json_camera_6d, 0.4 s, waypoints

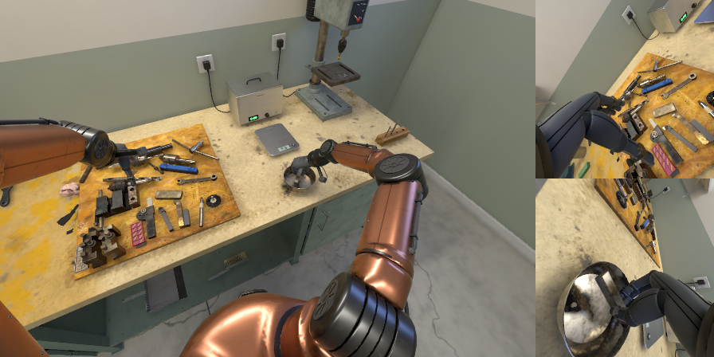R 134 -24 964, 6 43 90, -97 -20 16, 10, tips 13 26 104, 17 49 106, 3 48 105, -10 47 102. L -379 -24 619, 0 63 77, 43 70 -57, 81, tips 13 10 103, 18 -89 104, 3 -89 105, -11 -90 102. Camera 776, 0 -63 -77
{"right": {"position": [0.134, -0.024, 0.964], "rotation": [-0.248, 0.882, -0.401, -0.967, -0.197, 0.163], "gripper": 0.010, "thumb": [0.013, 0.026, 0.104], "index": [0.017, 0.049, 0.106], "middle": [0.003, 0.048, 0.105], "ring": [-0.010, 0.047, 0.102]}, "left": {"position": [-0.379, -0.024, 0.619], "rotation": [0.904, -0.330, 0.271, 0.427, 0.699, -0.574], "gripper": 0.081, "thumb": [0.013, 0.010, 0.103], "index": [0.018, -0.089, 0.104], "middle": [0.003, -0.089, 0.105], "ring": [-0.011, -0.090, 0.102]}}

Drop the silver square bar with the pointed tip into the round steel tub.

{"right": {"position": [0.135, -0.001, 0.992], "rotation": [-0.248, 0.882, -0.400, -0.966, -0.197, 0.164], "gripper": 0.000, "thumb": [0.012, 0.045, 0.097], "index": [0.017, 0.036, 0.101], "middle": [0.004, 0.043, 0.102], "ring": [-0.010, 0.044, 0.101]}, "left": {"position": [-0.379, -0.024, 0.618], "rotation": [0.904, -0.330, 0.270, 0.427, 0.699, -0.574], "gripper": 0.081, "thumb": [0.013, 0.010, 0.103], "index": [0.018, -0.089, 0.104], "middle": [0.003, -0.089, 0.105], "ring": [-0.011, -0.090, 0.102]}}
